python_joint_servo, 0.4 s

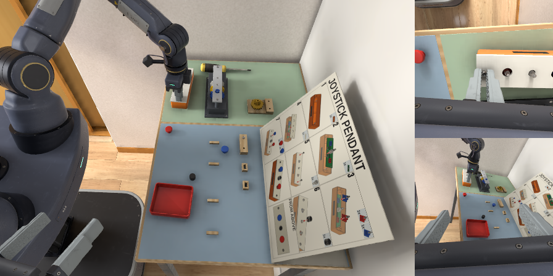R joints 35 -6 1 125 53 80 27, 330 -191 1121, 32 89 -32, 90 -18 40, 110. L joints 60 47 59 106 111 -65 -158, 430 340 853, 0 0 -100, 14 99 0, 8. Torso joints 515. Base. Camera 543 -302 1524, -1 57 -82, 100 4 1
right.servo_j([0.607, -0.098, 0.010, 2.179, 0.919, 1.403, 0.468])
right.gripper.move(0.110)
left.servo_j([1.049, 0.825, 1.024, 1.842, 1.929, -1.137, -2.751])
left.gripper.move(0.008)
torso.move(0.515)
base.move(0.000, 0.000, 0.000)

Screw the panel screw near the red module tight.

left.servo_j([1.048, 0.825, 1.022, 1.844, 1.929, -1.135, -2.742])
left.gripper.move(0.023)
